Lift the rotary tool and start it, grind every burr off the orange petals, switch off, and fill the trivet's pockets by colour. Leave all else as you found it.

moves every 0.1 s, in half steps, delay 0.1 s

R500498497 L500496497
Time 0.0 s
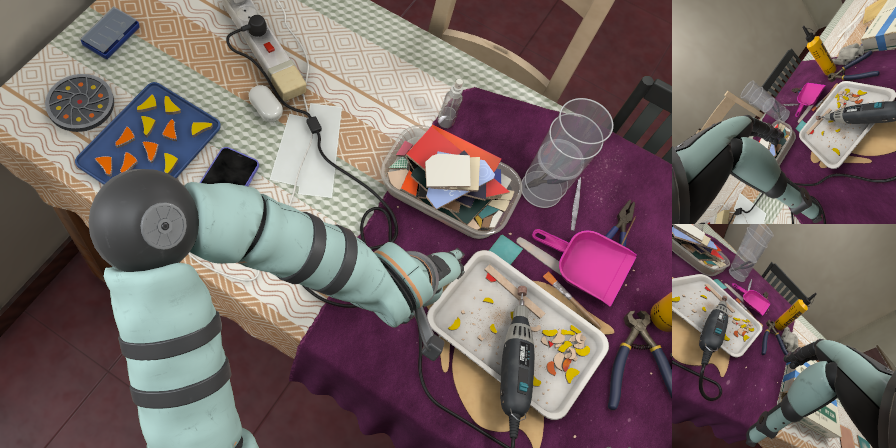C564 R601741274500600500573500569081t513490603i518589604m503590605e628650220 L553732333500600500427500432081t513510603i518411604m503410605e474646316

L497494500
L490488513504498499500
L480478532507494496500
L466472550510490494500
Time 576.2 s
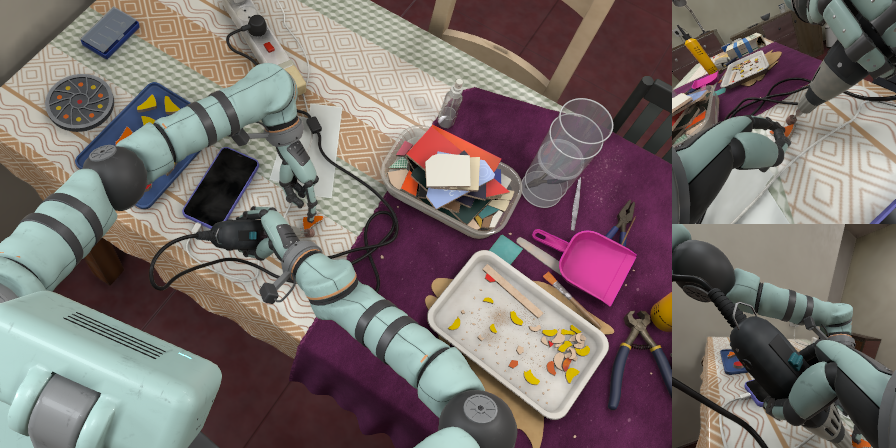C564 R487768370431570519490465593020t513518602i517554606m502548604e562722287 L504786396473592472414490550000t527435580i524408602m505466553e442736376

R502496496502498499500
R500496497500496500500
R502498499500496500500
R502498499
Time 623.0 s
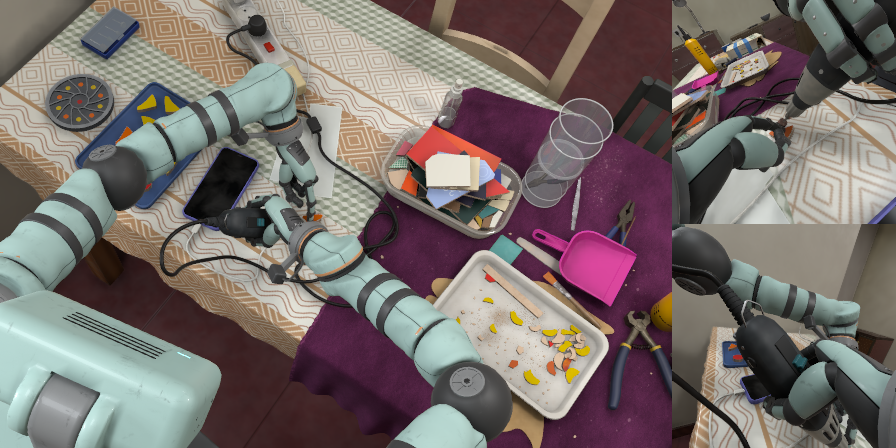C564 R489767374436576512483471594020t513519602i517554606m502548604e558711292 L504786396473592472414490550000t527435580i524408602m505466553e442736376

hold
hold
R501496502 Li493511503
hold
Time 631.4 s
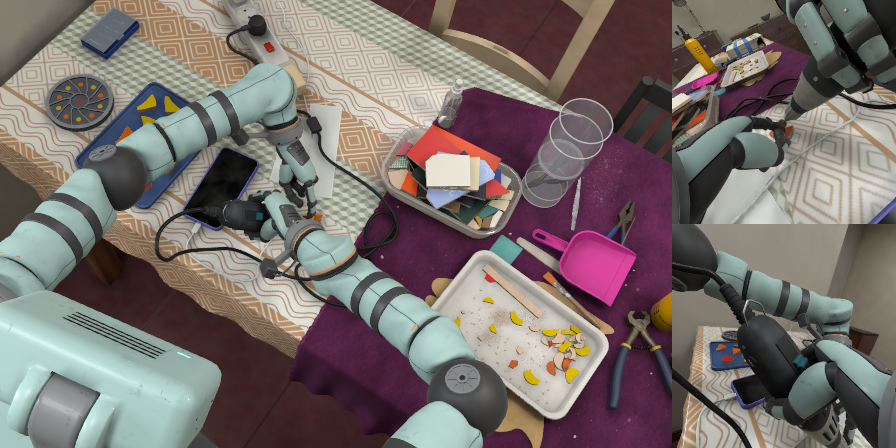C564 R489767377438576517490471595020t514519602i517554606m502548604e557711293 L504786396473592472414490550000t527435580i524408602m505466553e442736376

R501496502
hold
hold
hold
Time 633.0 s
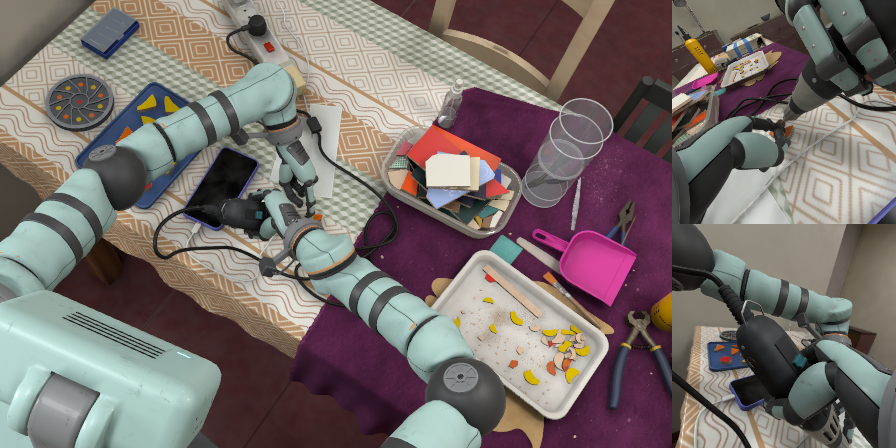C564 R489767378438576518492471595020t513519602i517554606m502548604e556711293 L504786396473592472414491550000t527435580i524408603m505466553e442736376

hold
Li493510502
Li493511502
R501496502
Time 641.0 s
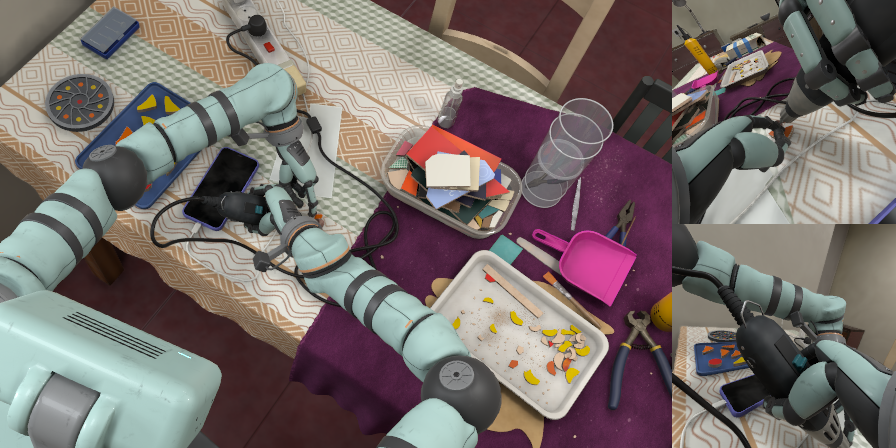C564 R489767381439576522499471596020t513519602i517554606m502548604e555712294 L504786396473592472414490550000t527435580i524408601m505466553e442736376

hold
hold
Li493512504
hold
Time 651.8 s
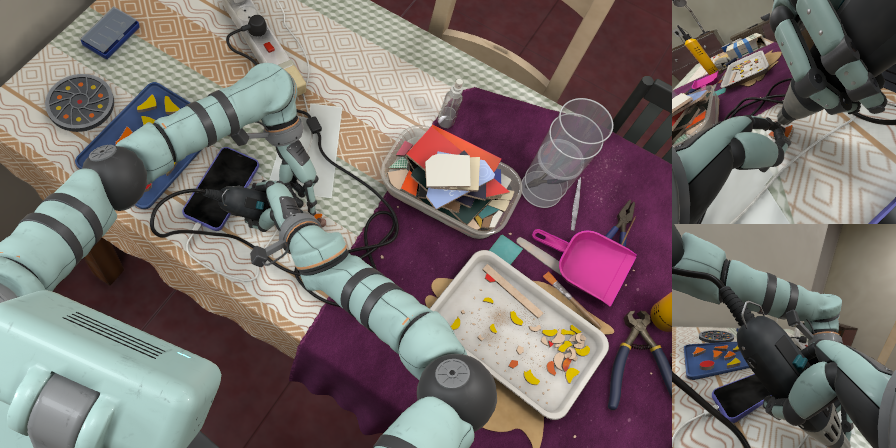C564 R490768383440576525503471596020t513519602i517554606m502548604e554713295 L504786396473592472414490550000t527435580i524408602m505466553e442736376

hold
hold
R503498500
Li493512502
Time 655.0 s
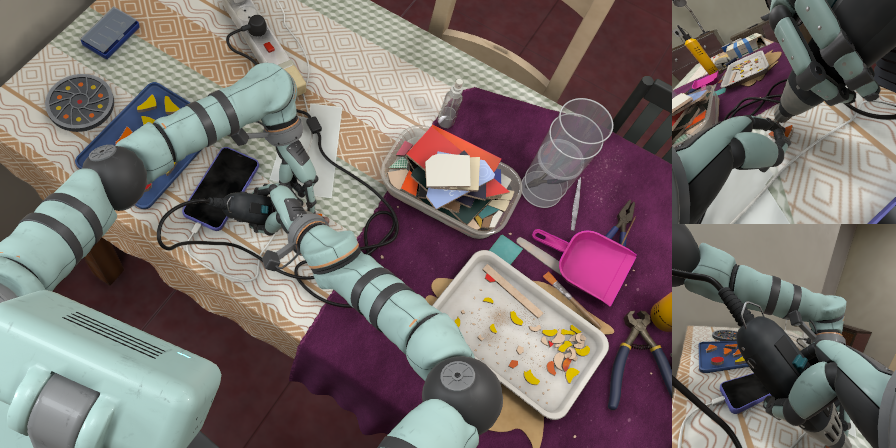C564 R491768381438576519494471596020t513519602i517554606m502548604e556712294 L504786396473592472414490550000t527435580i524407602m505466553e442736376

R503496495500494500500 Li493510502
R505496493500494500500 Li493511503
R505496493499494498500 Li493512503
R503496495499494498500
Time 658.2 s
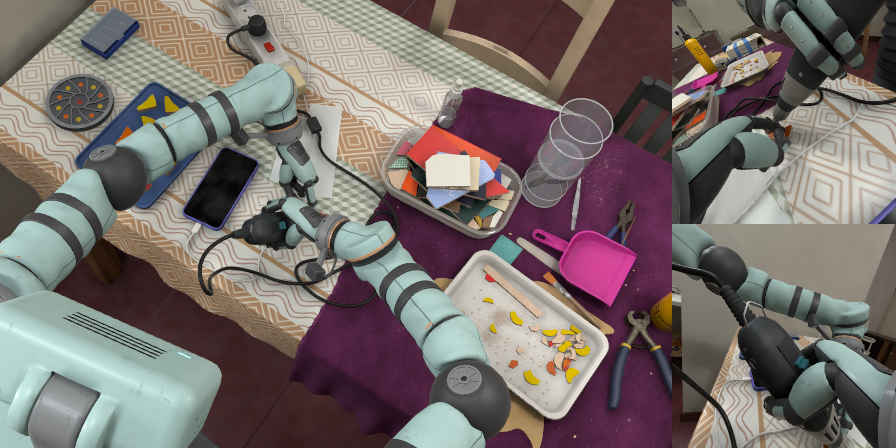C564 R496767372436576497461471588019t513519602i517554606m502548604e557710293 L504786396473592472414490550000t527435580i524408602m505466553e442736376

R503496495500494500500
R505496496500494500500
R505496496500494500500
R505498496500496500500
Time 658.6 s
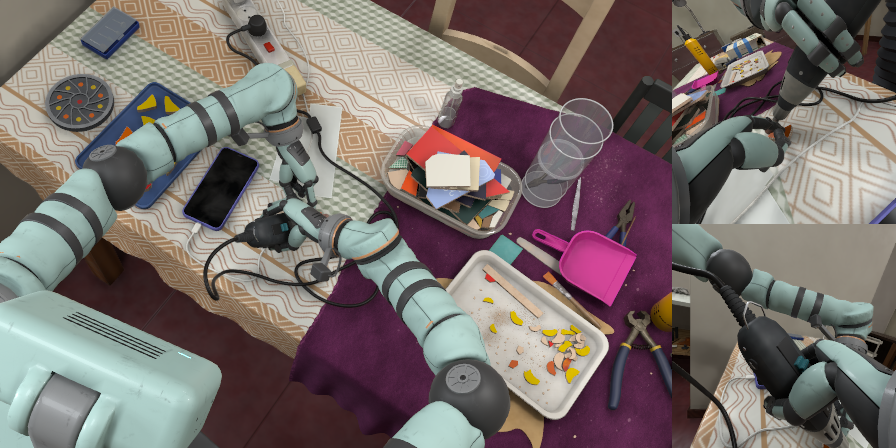C564 R497767371436576494457471586019t513519602i517554606m502548604e557711293 L504786396473592472414490550000t527435580i524408602m505466553e442736376

R503498497500496500500
R503496497500494500500
R505496496500494500500
R505496496500494500500
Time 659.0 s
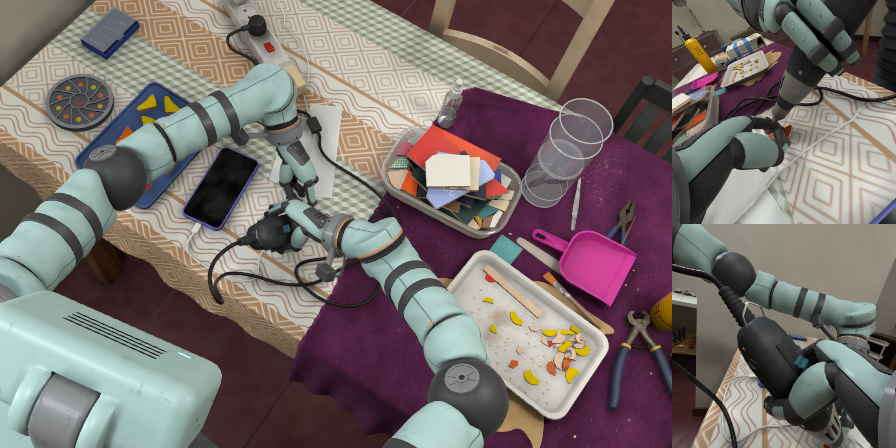C564 R497768370436576492454471584019t513519602i517554606m502548604e557711293 L504786396473592472414490550000t527435580i524408602m505466553e442736376

R505496496
R503496497500496500500
R503496497499494498500
R503496497
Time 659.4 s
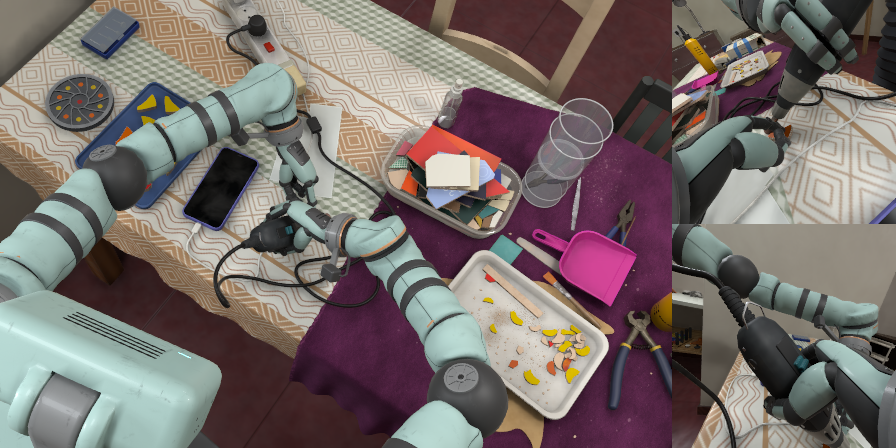C564 R498768369436576489452471583019t513519602i517554606m502548604e557711293 L504786396473592472414490550000t527435580i524408602m505466553e442736376

R503496497502496499500
R505496496
R505496496500496500500
R503496497500496500500
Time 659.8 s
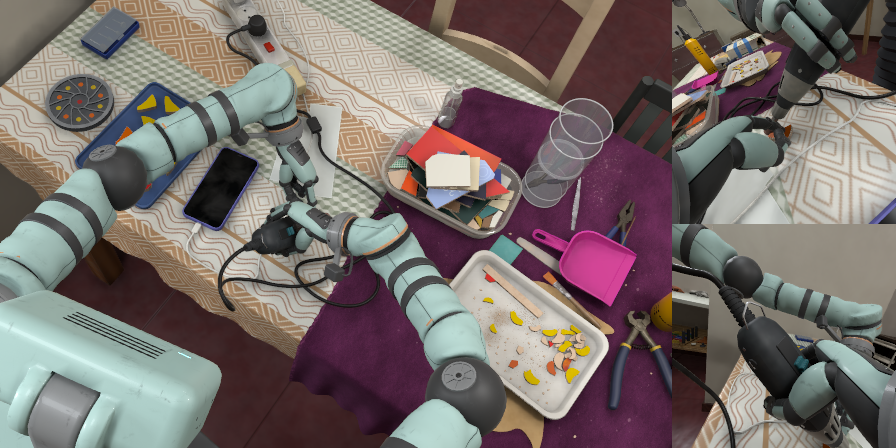C564 R499768369437577488449471581019t513519602i517554606m502548604e556711293 L504786396473592472414490550000t527435580i524408602m505466553e442736376

R503496497500496500500
R503496497500496500500
R503496497500496500500
hold
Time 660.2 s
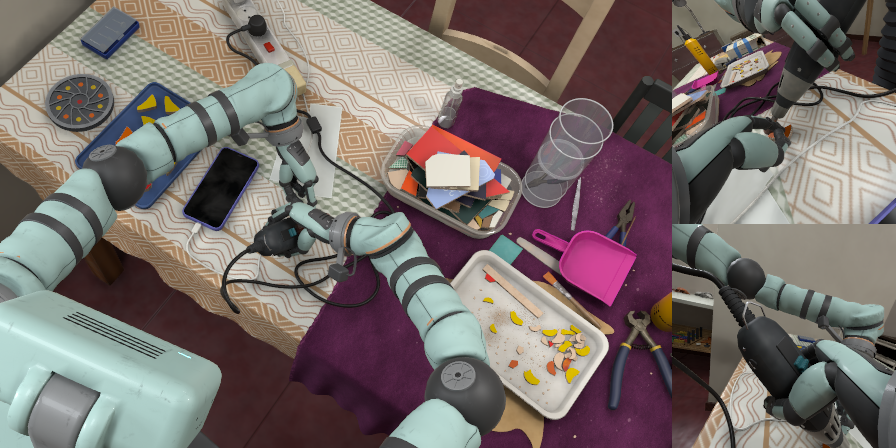C564 R499768368437577486447471579019t513519602i517554606m502548604e556711294 L504786396473592472414490550000t527435580i524408602m505466553e442736376

hold
hold
R504496499500496500500
R513496497500484500500
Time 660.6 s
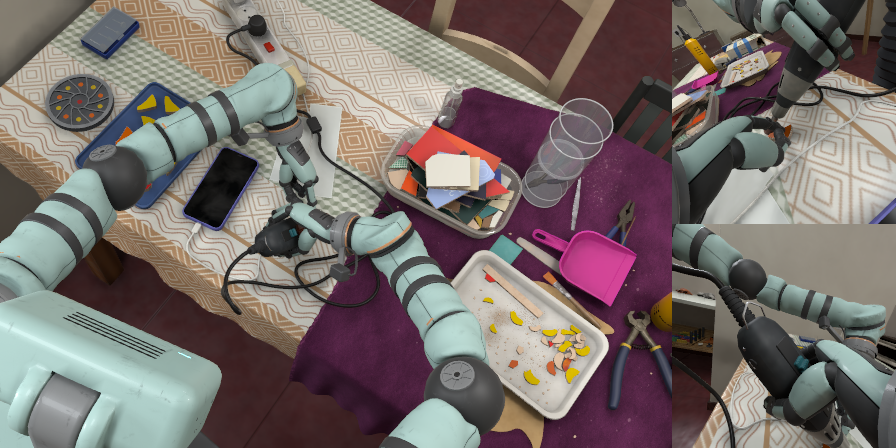C564 R500768368437576485446471579019t513519602i517554606m502548604e556711294 L504786396473592472414490550000t527435580i524408602m505466553e442736376

R520496493500476500500
R513496494499482498500
hold
R502496499 Li493511504
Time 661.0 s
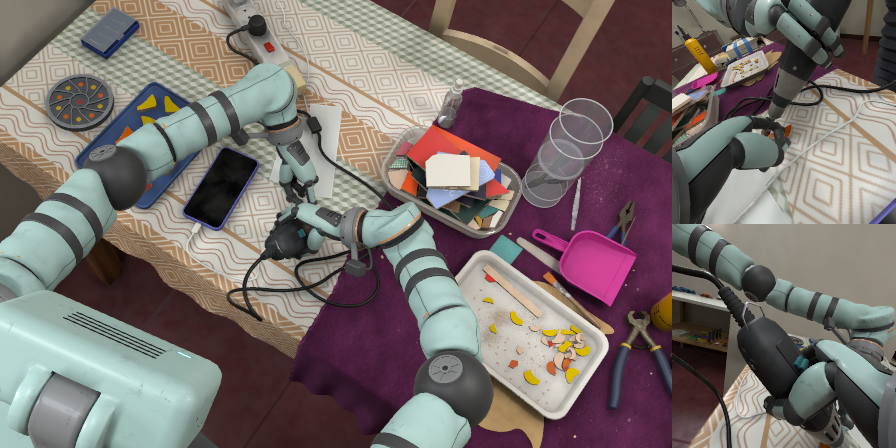C564 R503768367440577477436472571019t513519602i517554606m502548604e553712296 L504786396473592472414490550000t527435580i524408602m505466553e442736376

R502494499
hold
Li493513503
hold
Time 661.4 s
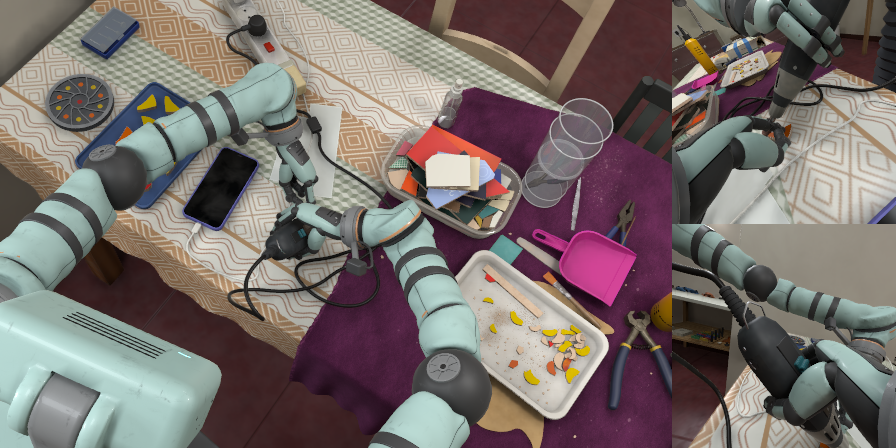C564 R503767367440577477436472571019t513519602i517553606m502548604e553712296 L504786396473592472414490550000t527435580i524407602m505466553e442736376

hold
R500496500 Li493512503
Li494511503
hold
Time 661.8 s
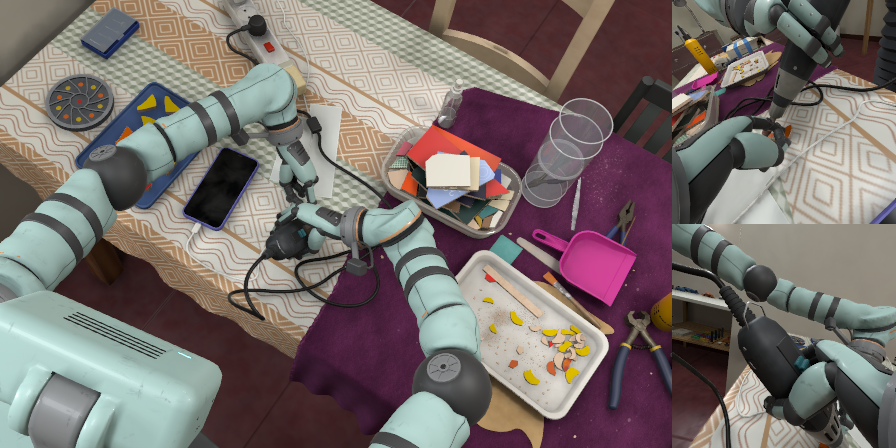C564 R503767367440577477436472571019t513519602i517553606m502548604e553712296 L504786396473592472414490550000t527435580i524408602m505466553e442736376

hold
hold
hold
hold
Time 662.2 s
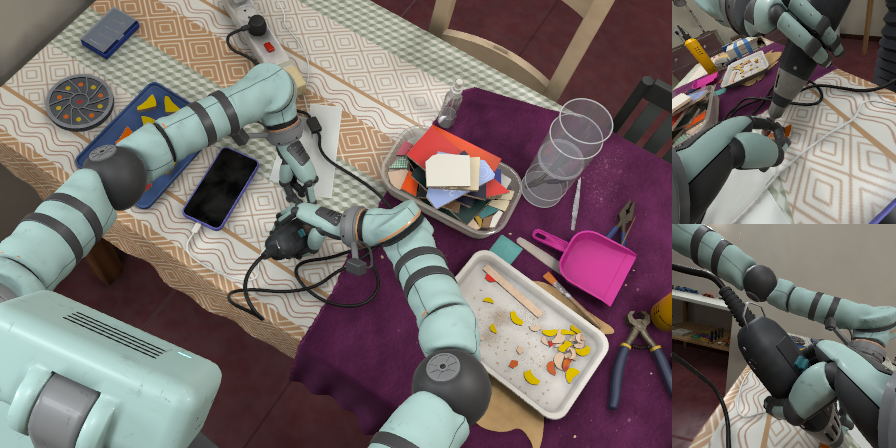C564 R503767367440577477436472571019t513519602i517553606m502548604e553712296 L504786396473592472414490550000t527435580i524408602m505466553e442736376

hold
R501496502
Li493511502
hold
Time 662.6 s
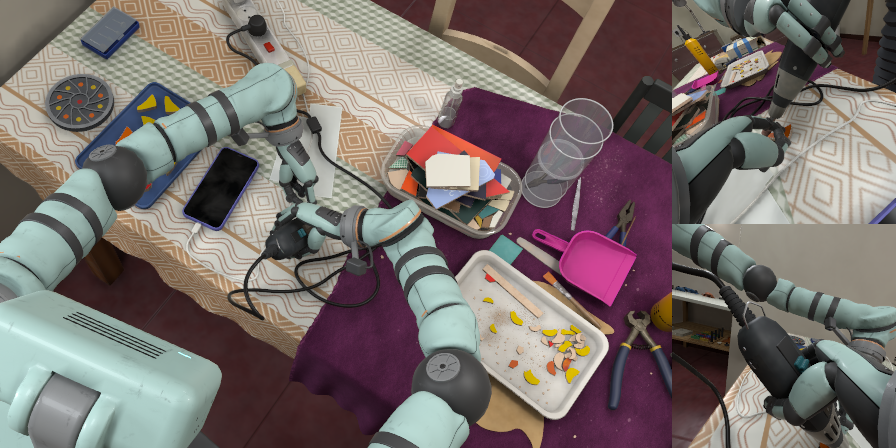C564 R503767367440577477436472571019t513519602i517553606m502548604e552712296 L504786396473592472414490550000t527435580i524408602m505466553e442736376

hold
Li493512503
hold
hold
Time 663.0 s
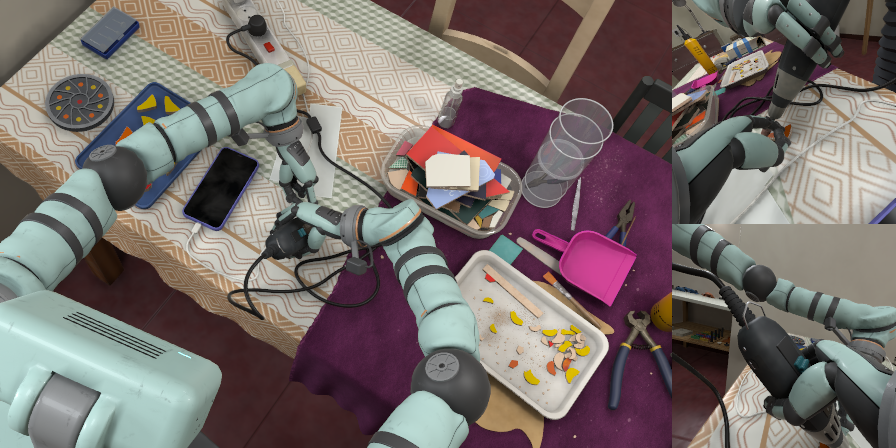C564 R503767367440577477436472571019t513519602i517553606m502548604e552712297 L504786396473592472414490550000t527435580i524407601m505466553e442736376

hold
hold
Li493512504
hold
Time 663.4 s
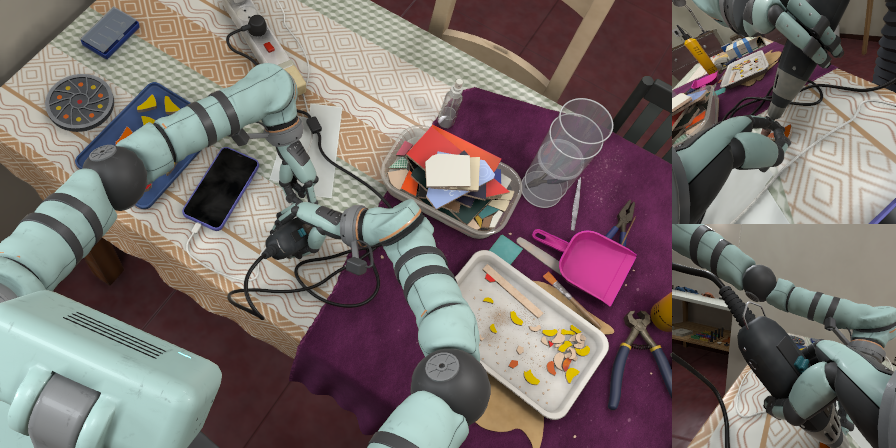C564 R503767367440577477436472571019t513519602i517553606m502548604e552712297 L504786396473592472414490550000t527435580i524407601m505466553e442736376

R500496500
Li493513504
hold
hold
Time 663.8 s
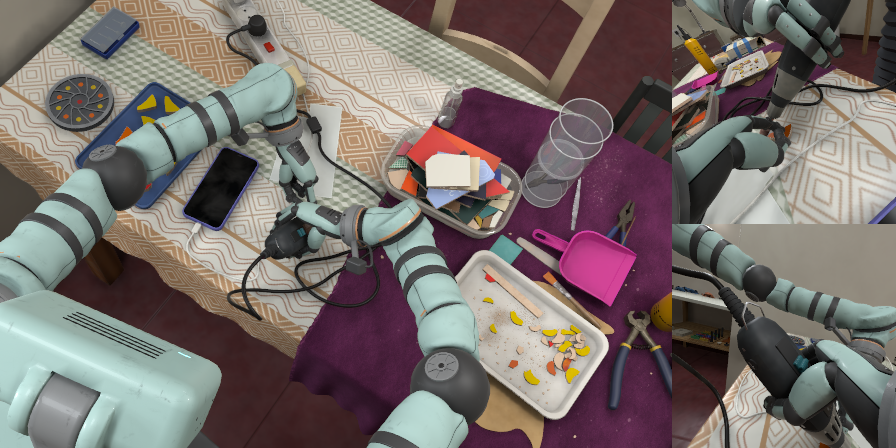C564 R503767367440577477436472571019t513519602i517553606m502548604e552712297 L504786396473592472414490550000t527435580i524407602m505466553e442736376

hold
hold
hold
hold
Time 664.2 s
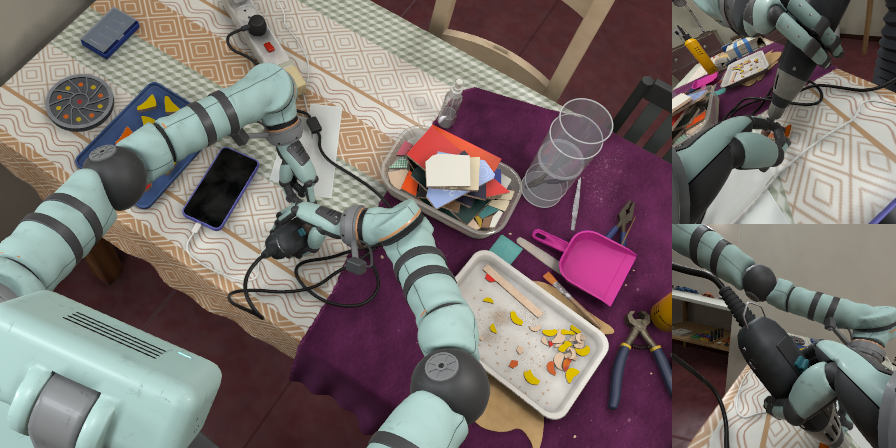C564 R503767367440577477436472571019t513519602i517553606m502548604e552712297 L504786396473592472414490550000t527435580i524408602m505466553e442736376

R500496500
hold
hold
hold
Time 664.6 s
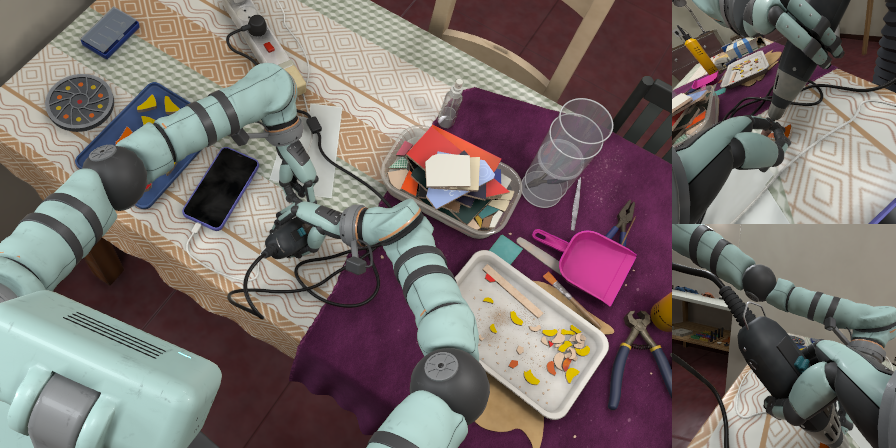C564 R503767367440577477436472571019t513519602i517553606m502548604e552713297 L504786396473592472414490550000t527435580i524408602m505466553e442736376

Li493512503
hold
hold
Li493513503
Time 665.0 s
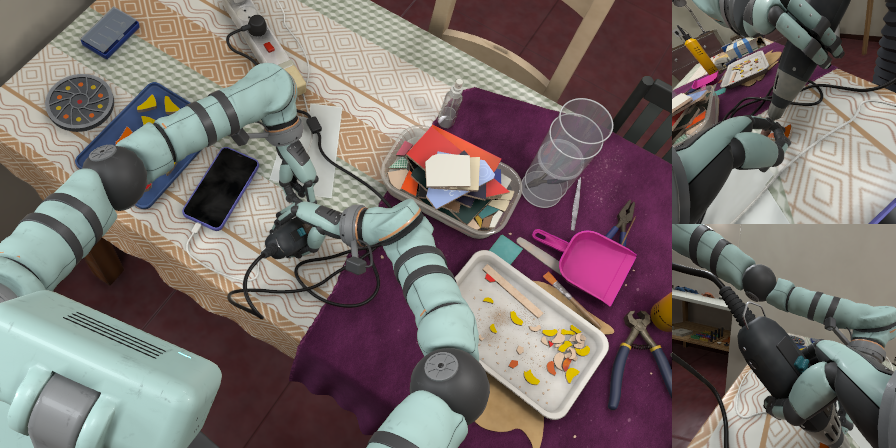C564 R503767367440577477436472571019t513519602i517553606m502548604e552713297 L504786396473592472414490550000t527435580i524408602m505466553e442736376

R501496502
hold
hold
hold
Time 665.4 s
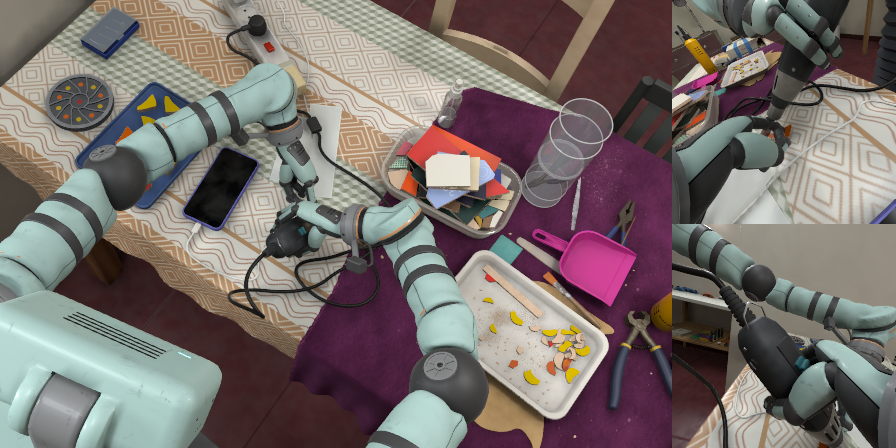C564 R503767368440577477436472571019t513519602i517553606m502548604e552713297 L504786396473592472414490550000t527435580i524408602m505466553e442736376

hold
hold
hold
Li493512503
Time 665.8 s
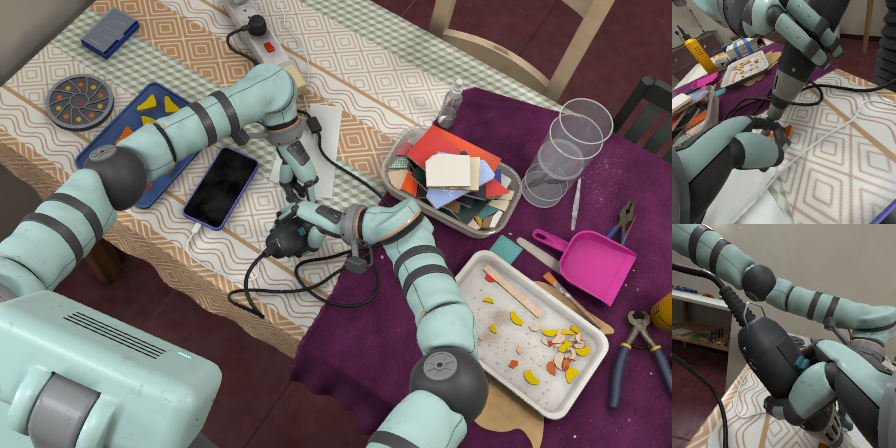C564 R503767367440577477436472571019t513519602i517553606m502548604e552713297 L504786396473592472414490550000t527435580i524408602m505466553e442736376

hold
R500498500
hold
hold
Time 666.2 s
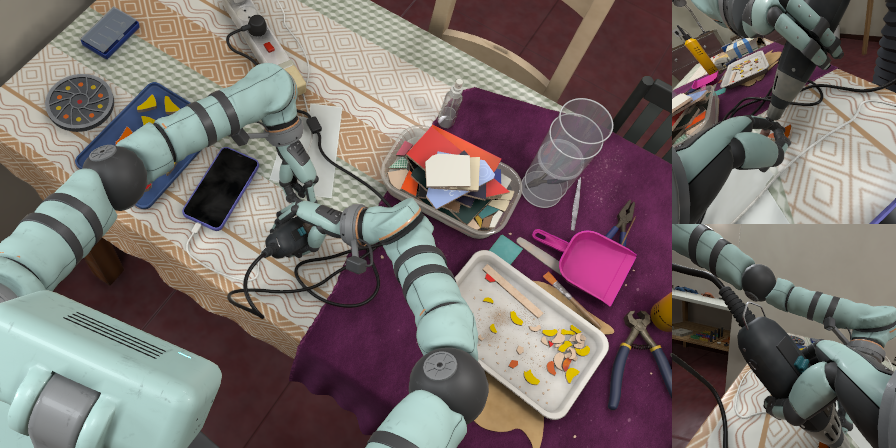C564 R503768368440577477436472571019t513519602i517553606m502548604e552713297 L504786396473592472414490550000t527435580i524408602m505466553e442736376

hold
hold
hold
hold
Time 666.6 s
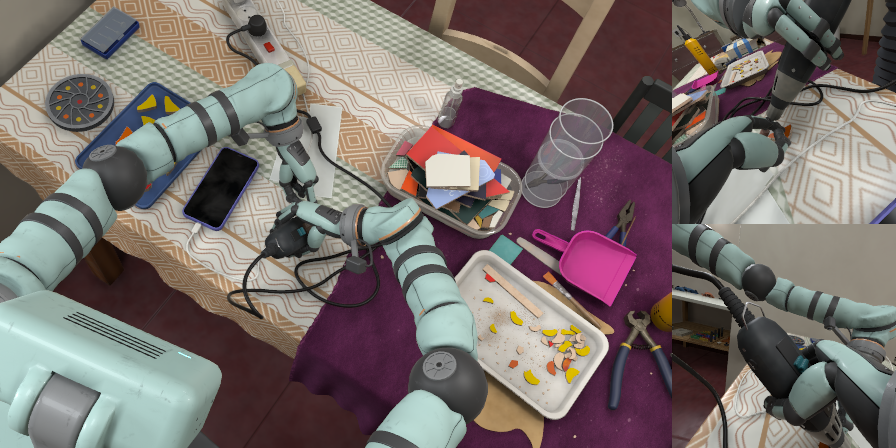C564 R503768368440577477436472571019t513519602i517553606m502548604e552713297 L504786396473592472414490550000t527435580i524408602m505466553e442736376

hold
hold
R500496500
hold
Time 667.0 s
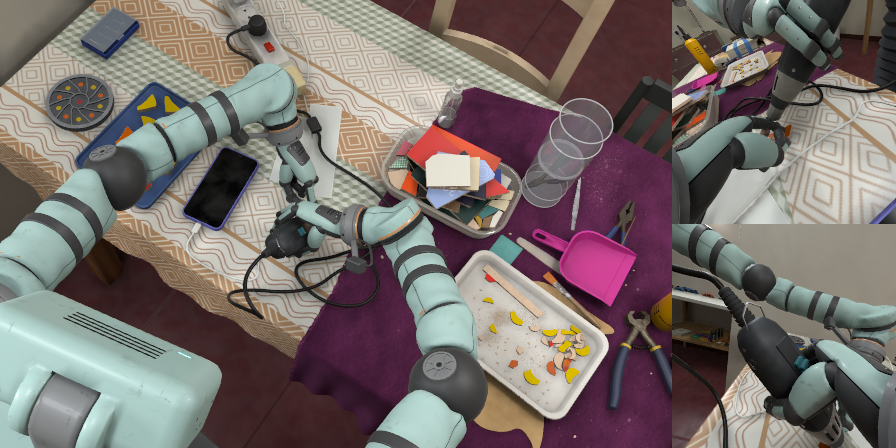C564 R503768368440577477436472571019t513519602i517553606m502548604e552713297 L504786396473592472414490550000t527435580i524408602m505466553e442736376

hold
hold
hold
hold
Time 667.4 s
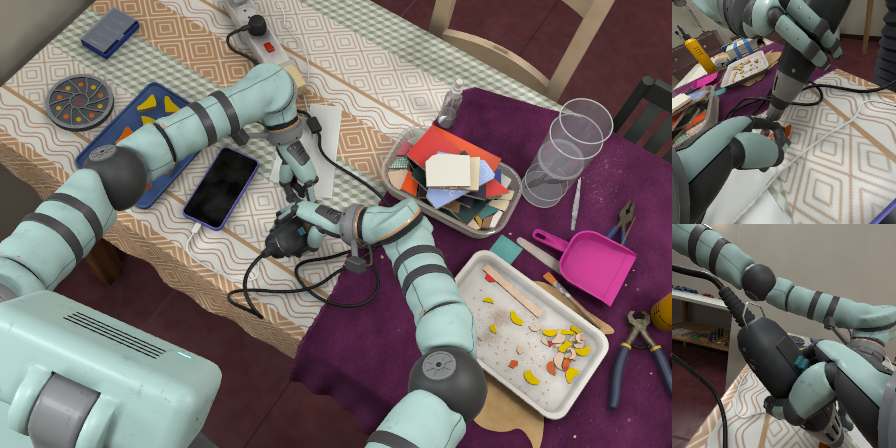C564 R503768368440577477436472571019t513519602i517553606m502548604e552713297 L504786396473592472414490550000t527435580i524408602m505466553e442736376

hold
hold
R501496502
R504494502
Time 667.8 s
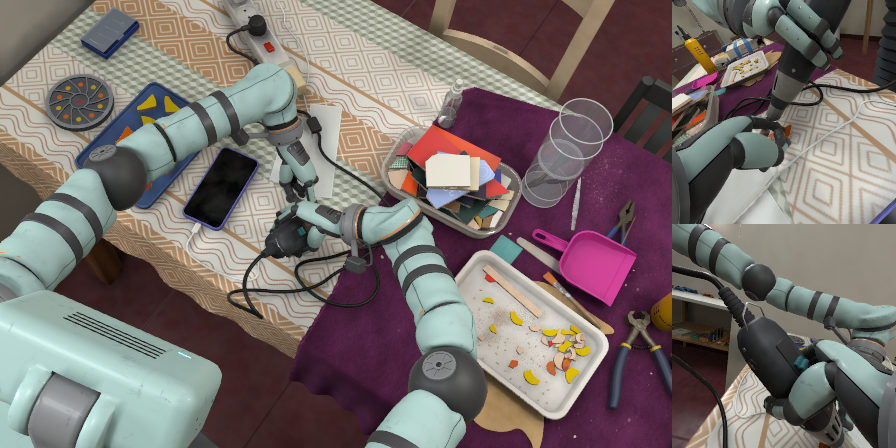C564 R503768368440577477436472571019t513519602i517553606m502548604e552713297 L504786396473592472414490550000t527435580i524408602m505466553e442736376

R509490498
R518482490500502500500
R527474477500506500500
R538464455500512500500
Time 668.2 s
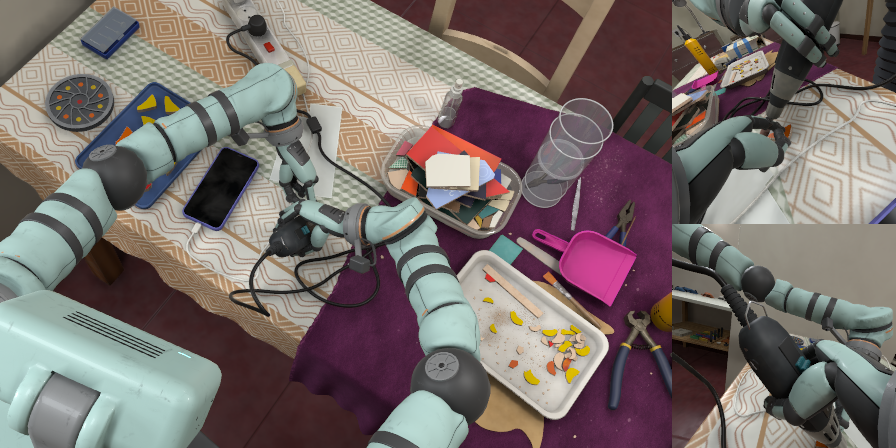C564 R505766367440577477436472572019t513519602i517553606m502548604e553712296 L504786396473592472414490550000t527435580i524408602m505466553e442736376

R545458433499518498500 L495514497
R549452422497522497500 L495504497
R546452424497522497500 L492496496
R528468450499512498500 L493496498
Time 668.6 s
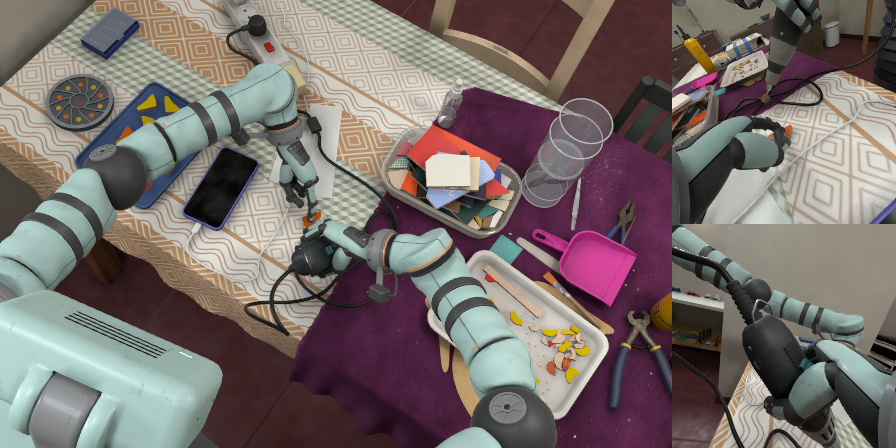C564 R515757352438577486448473581019t513519602i517553606m502549604e571698275 L504786396472592472414489550000t527435580i522410603m505466553e441735376

Li496509502
L494502500i497508502
Li497507502
Li498506502
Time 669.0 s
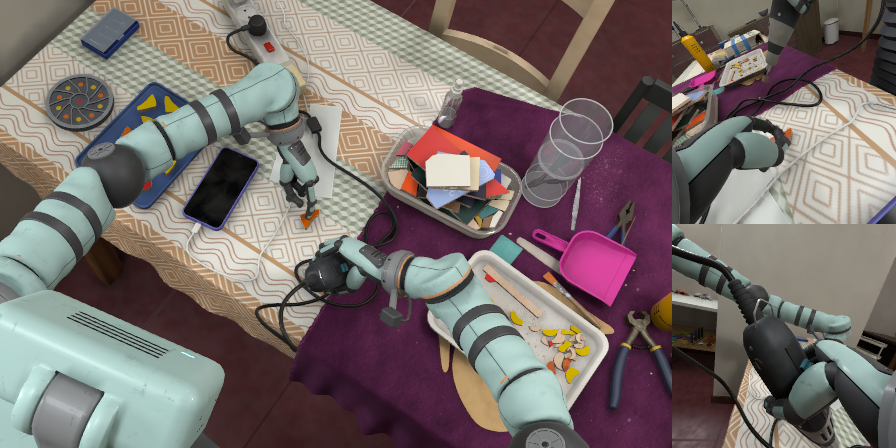C564 R517755349438577488450473583019t513519602i517553606m502549604e573697273 L504785396471592473414488550000t527435580i519415604m505466553e441735377

hold
R500496497 Li500502501
Li500501500
Li501500500
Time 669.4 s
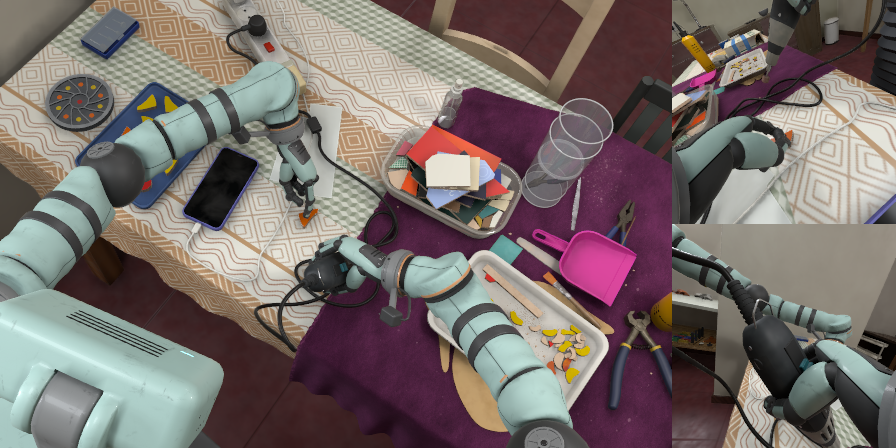C564 R517755348438577488450473583019t513519602i517553606m502549604e573697273 L504785396471592473414487550000t527435580i519416605m505466553e441735377

R499496498 Li501499499
Li501498499
Li502498499
R509486482500506500500 L496496495503496503500i502498499
